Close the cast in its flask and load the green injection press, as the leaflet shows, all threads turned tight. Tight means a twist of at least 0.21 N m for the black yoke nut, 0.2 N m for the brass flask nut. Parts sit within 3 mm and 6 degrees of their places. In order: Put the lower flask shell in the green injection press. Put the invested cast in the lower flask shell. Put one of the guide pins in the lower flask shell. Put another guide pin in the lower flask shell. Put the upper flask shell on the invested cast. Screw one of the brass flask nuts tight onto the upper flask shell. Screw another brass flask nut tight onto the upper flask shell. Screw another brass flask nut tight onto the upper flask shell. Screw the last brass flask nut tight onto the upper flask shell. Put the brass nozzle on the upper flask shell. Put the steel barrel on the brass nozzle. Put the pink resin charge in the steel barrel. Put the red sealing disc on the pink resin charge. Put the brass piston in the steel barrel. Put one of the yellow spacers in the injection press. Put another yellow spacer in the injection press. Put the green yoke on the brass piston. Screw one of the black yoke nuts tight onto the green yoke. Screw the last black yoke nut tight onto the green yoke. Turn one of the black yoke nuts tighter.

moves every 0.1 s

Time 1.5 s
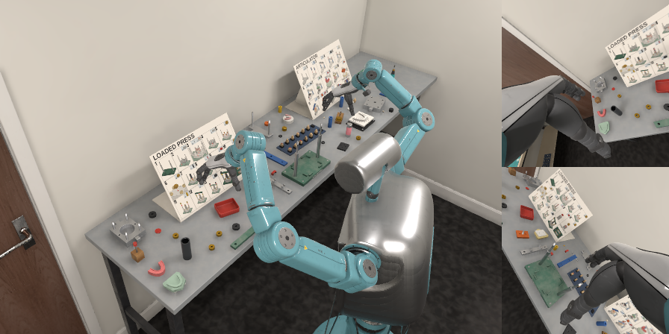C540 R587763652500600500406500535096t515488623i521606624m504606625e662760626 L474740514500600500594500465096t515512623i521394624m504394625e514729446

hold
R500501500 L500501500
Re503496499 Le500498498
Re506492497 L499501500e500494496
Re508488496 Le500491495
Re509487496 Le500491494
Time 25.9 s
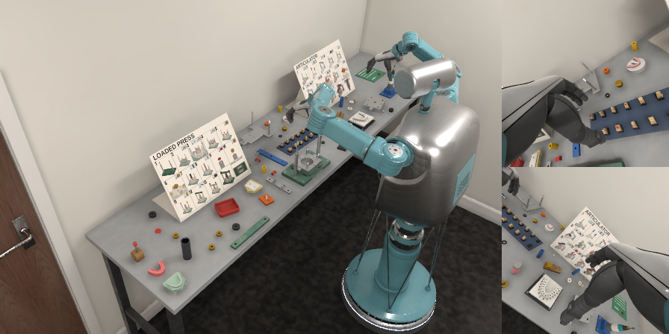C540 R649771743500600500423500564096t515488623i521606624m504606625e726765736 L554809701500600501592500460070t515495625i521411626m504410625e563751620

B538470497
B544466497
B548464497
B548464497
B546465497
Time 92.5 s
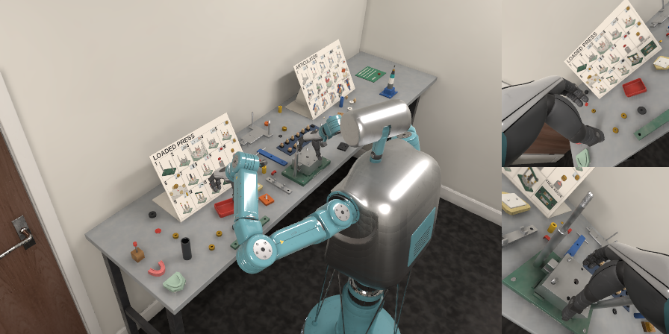C540 R563818653501600502424499565085t515495625i524593626m507598625e649776663 L476771538500600500576500435064t515493625i521415625m504414625e501752454

R502460476499500500500t500510500i500490500m500488500
R491464472i500490500m500488500
R478470472i500490500m500488500
R466479474499500500500t500502498i500490500m500488500
R458489479t500508500i500490500m500488500
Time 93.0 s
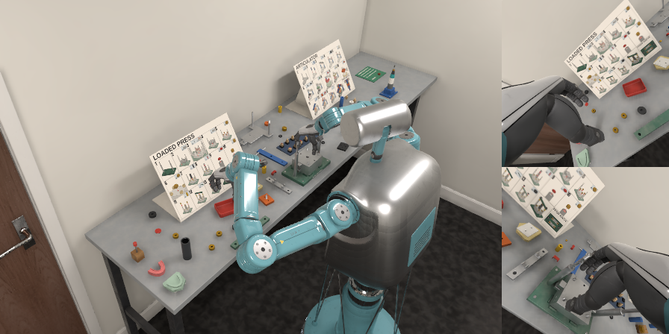C540 R553802639501600501424500565059t515505625i524578626m507580626e632770664 L476772538500600500576500435064t515493625i521415625m504414625e501752454

R454499486t500511500i500495500m500495500
R452507494t500511500i500496500m500495500
R456513502500500501500t500510500m500497500e469503490
R464517507t500502499i500496499m500497499
R475516510t501514498i499491498m499491498
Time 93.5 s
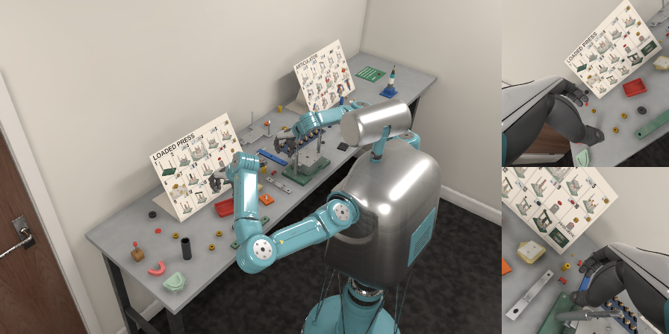C540 R531807638501600500424501565038t515518624i524571625m507572625e612772659 L476772538500600500576500435064t515493625i521415625m504414625e501752454

R484513509t500503500i500500499m500499500
R492508507500500501500t500508499i500498500m500497500
R497504503t499497501i501505501m500504501
hold
hold
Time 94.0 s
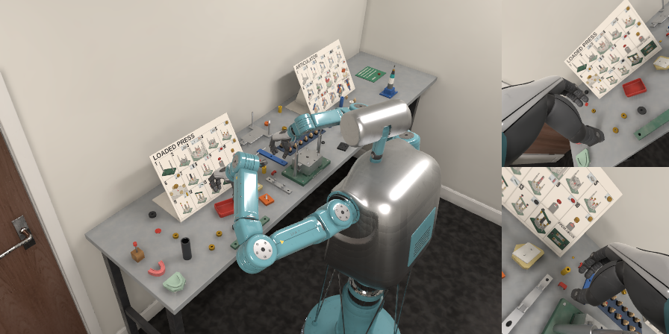C540 R528810640500600500424500565035t515522625i524572625m506572625e610774658 L476771538500600500576500435064t515493625i521415625m504414625e501752454

Rt500499500i500501500
hold
B501504500
B502511500
B503519500
B504527500
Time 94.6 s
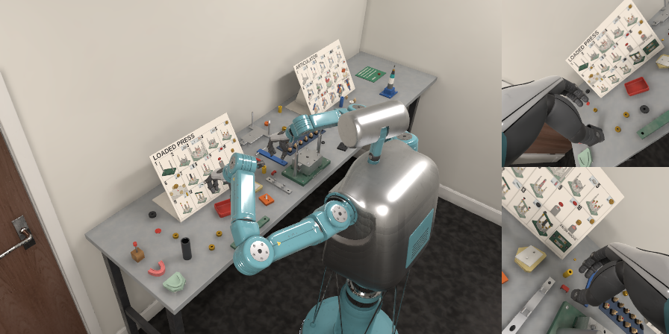C540 R525810637500600500424500566035t515522624i524572625m506572625e607774655 L473771535500600500576500435064t515493625i521415625m504414625e498752451

B505535500
B505542499
B506548499
B508553500
B509558500
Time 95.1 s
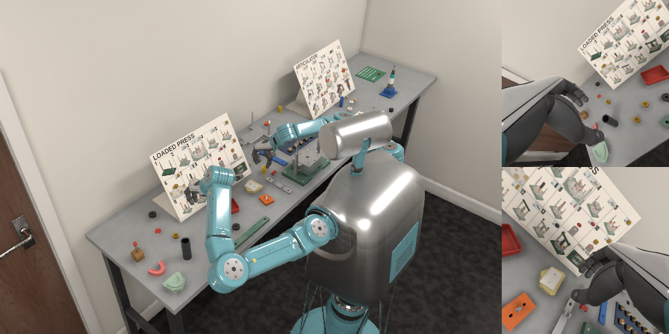C540 R507810621500600500425500566035t515522624i524572625m506572625e589774639 L455771519500600500576500435064t515493625i521415625m504414625e480752436

B509562499
B509565499
B509567500
B510569500
B510569499
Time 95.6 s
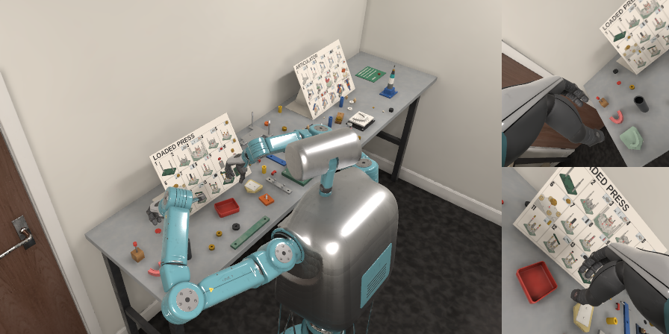C540 R479810598500600500425500566035t515522624i524572625m506572625e561774616 L427771496500600500575500434064t515493625i521415625m504414625e452752412

B510569499
B510567499
B509565499
R500500501 B509562500
B508558500
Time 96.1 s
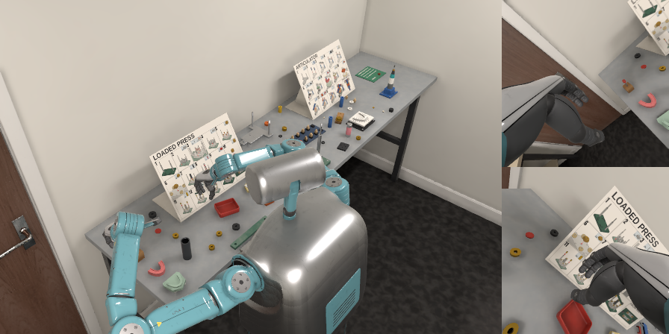C540 R451810574500600500425500566035t515522624i524572625m506572625e534774592 L398772472500600500575500434064t515493625i521415625m504414625e423752389

B508553500
B507548499
B506541499
B505534500
B504527500
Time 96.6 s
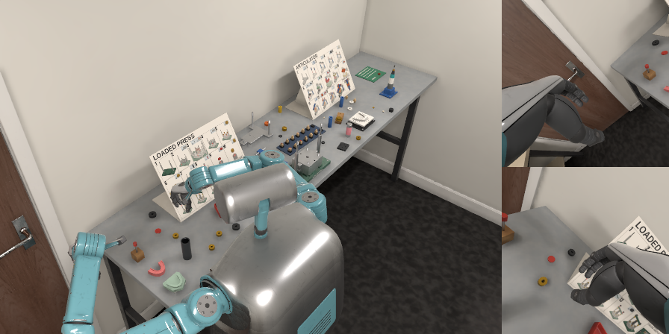C540 R431810558500600500425500566035t515522624i524572625m506572625e514774575 L379772456500600501575500434064t515493625i521415625m504414625e404752373

B502520500
B501512500
hold
hold
hold
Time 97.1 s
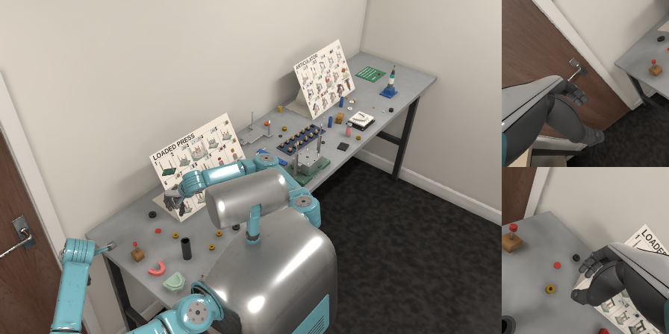C540 R427810554500600500425500566035t515522624i524572625m506572625e510774572 L375771452500600500575500434064t515493625i521415625m504414625e399752369

hold
hold
hold
hold
R498513498
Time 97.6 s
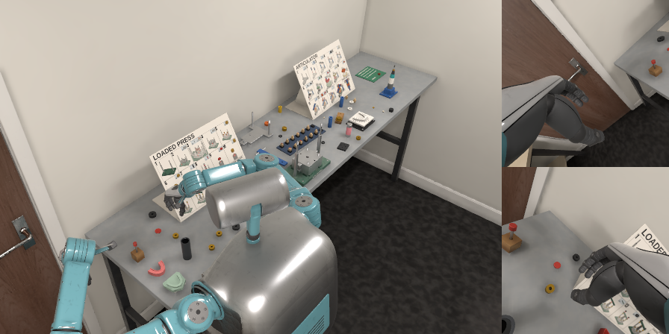C540 R427810554500600500425500566035t515522624i524572625m506572625e510774572 L375771452500600500575500434064t515493625i521415625m504414625e399752369

R495526496
R493538494500499500500
R493541493
R495534494
R496522496
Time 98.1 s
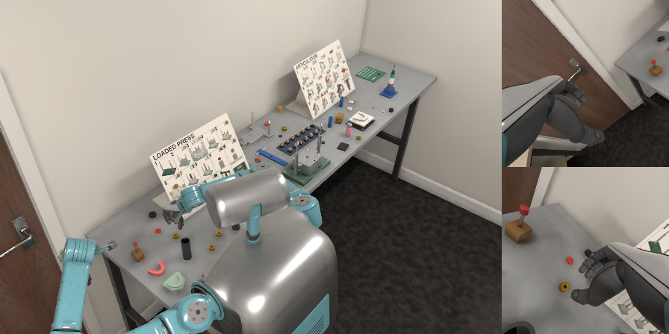C540 R424827551500600500424500565035t515522624i524572625m506572625e509783569 L375772452500600500575500434064t515493625i521415625m504414625e399752369

R498511498
hold
R500500500
hold
hold
R499511500e500501500
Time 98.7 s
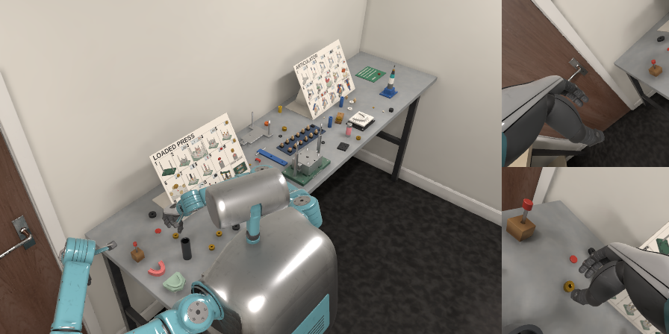C540 R424831551500600500424500565035t515522624i524572625m506572625e508784568 L375771452500600500575500434064t515493625i521415625m504414625e399752369

R499521500
R500524500
R500521500
R500515500
R500509500
